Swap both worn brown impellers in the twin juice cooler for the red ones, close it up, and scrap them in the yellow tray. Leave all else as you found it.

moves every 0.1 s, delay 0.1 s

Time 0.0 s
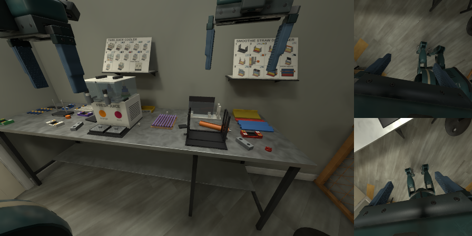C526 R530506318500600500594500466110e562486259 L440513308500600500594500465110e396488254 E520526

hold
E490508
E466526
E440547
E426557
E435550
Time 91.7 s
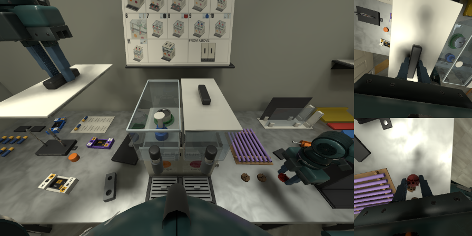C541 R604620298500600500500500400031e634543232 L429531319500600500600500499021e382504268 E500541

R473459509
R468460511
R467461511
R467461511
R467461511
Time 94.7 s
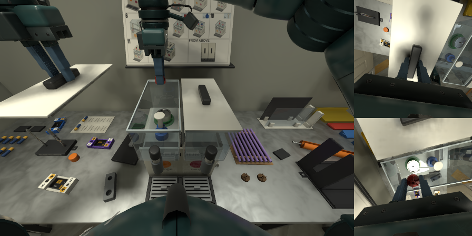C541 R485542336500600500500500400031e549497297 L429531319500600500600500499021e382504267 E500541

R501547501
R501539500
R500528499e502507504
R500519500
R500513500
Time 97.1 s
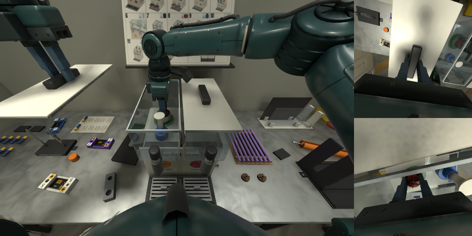C541 R485571336500600500500500400031e553508303 L429531319500600500600500499021e382504267 E500541

hold
hold
R500500500500500500512
hold
hold
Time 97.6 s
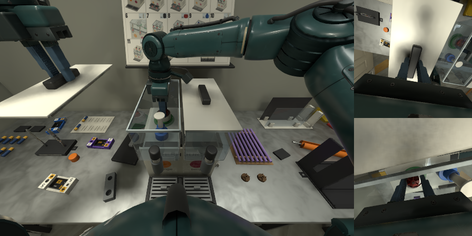C541 R485572336500600500500500400042e553508303 L429531319500600500600500499021e382504267 E500541

hold
R499493500
R499482499
R500470499
R500461500
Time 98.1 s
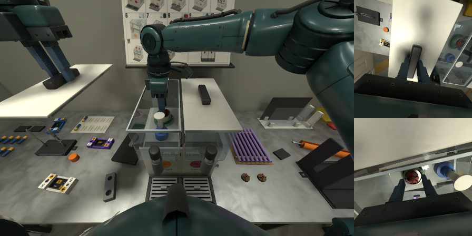C541 R485566336500600500500500400043e553507303 L429531319500600500600500499021e382504267 E500541

R499461499500500500517e495483491
R499471496
R500482489
R501492481
R501497471
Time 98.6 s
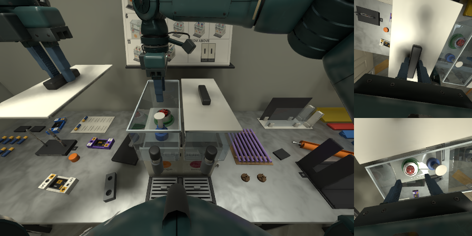C541 R485551333500600500500500400060e552500299 L429531319500600500600500499021e382504267 E500541

R500499461
R500500462
R500500469e506490492
R500500480
hold
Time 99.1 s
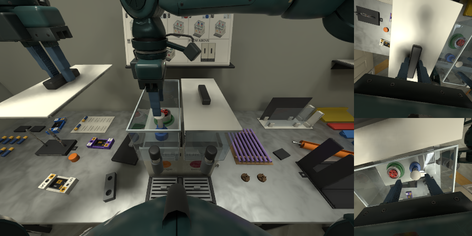C541 R485550315500600500500500400060e558494295 L429531319500600500600500499021e382504267 E500541

R500500499
hold
hold
hold
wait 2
R500512500
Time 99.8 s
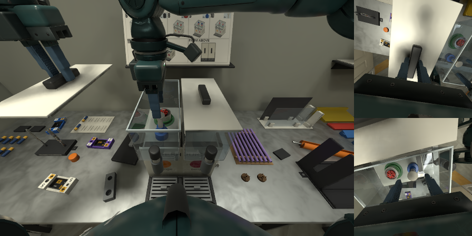C541 R485550314500600500500500400060e559494295 L429531319500600500600500499021e382504267 E500541

R499526501500500499500
R500537501
R500541500
R500537500e499511507
R500530500e498506504
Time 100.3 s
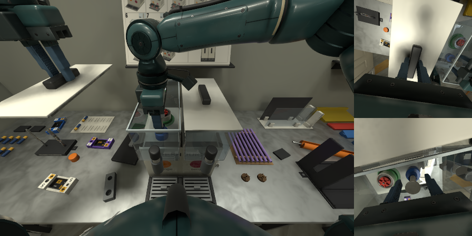C541 R485567314501600500500500400060e558499299 L429531319500600500600500499021e382504267 E500541

R501520500e498503502
R501513501e499501501
R500506501
hold
hold
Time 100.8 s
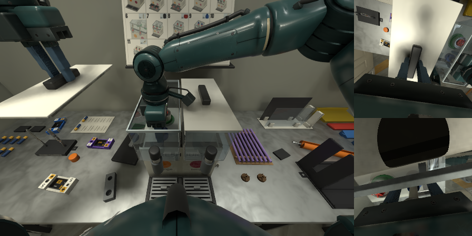C541 R485576314500600500500500400060e557501300 L429531319500600500600500499021e382504267 E500541

R500500499500500500460
R500500499500500500460
R500500500500500500460
R500500500500500500460
R500500500500500500490
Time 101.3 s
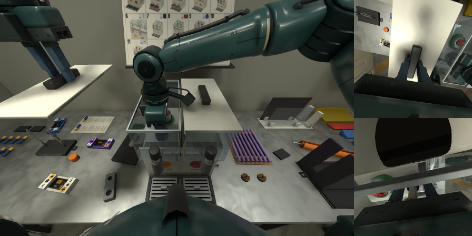C541 R485576314500600500500500400044e557501300 L429531319500600500600500499021e382504267 E500541

R500500500500500500490
R500496500500500500490
R500491500
R500482500
R500473500
R500471504
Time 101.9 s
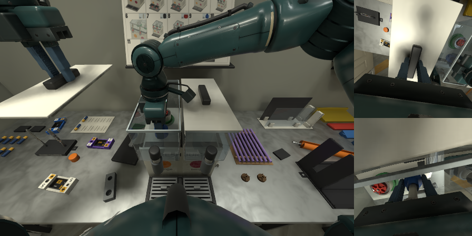C541 R485572314501600500500500400044e557500299 L429531319500600500600500499021e382504267 E500541

R500476511
R500484523
R500493535
R500499540e489510506
R500502538e488510505
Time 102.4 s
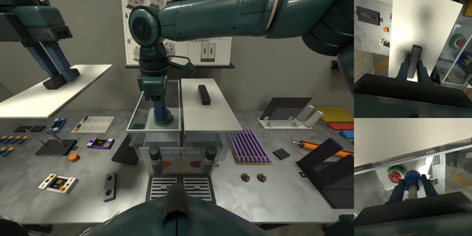C541 R485561324500600500500500400044e556500299 L429531319500600500600500499021e382504267 E500541

R500505528
R500511514
R501511505
R500506501
hold
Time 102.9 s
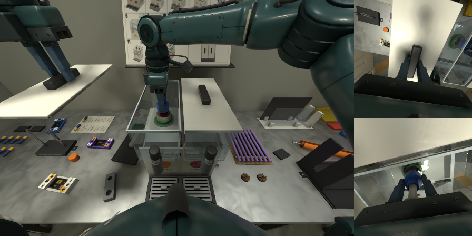C541 R485564336501600500500500400044e552504301 L429531319500600500600500499021e382504267 E500541

hold
hold
R500501500
R500503500
R500504500
R500504500
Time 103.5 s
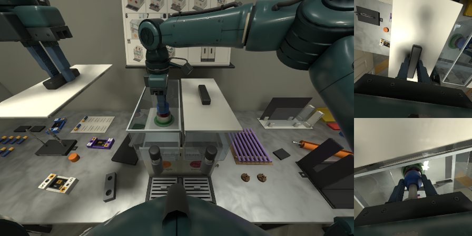C541 R485566336501600500500500400044e552505302 L429531319500600500600500499021e382504267 E500541

R501505500
R501505500
R500504500
R500504500
R500505499
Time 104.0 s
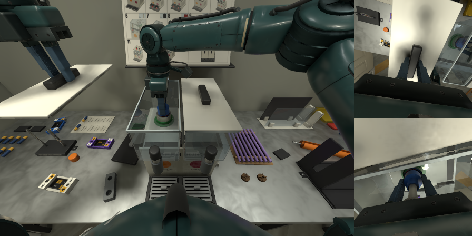C541 R485568336501600500500500400044e552506302 L429531319500600500600500499021e382504267 E500541

R500505500
R500503500
hold
R500500500
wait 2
R500500500500500500516
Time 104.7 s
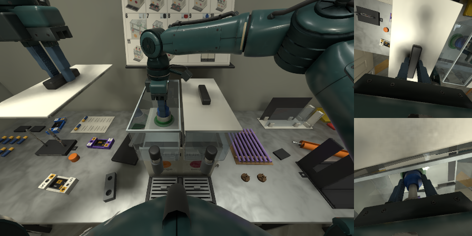C541 R485570336501600500500500400044e552507303 L429531319500600500600500499021e382504267 E500541

hold
hold
hold
hold
hold
R500492500
